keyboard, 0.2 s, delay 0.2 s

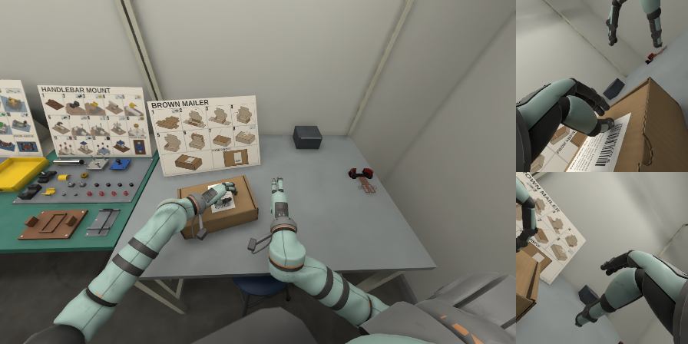R 69 454 348, 2 64 77, 1 -77 64, 79, tips 12 -7 104, 18 85 106, 3 85 105. L -70 505 380, 42 79 45, -54 62 -57, 13, tips 12 -29 103, 17 -54 105, 4 -54 106. Base. Head -22 40. Camera 1395, 3 71 70, 100 -4 0

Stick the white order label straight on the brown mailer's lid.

R> x1 L> a12 r22 s4 q1 z16 thumb 1 4 0 index 0 -3 0 middle 0 -3 -1
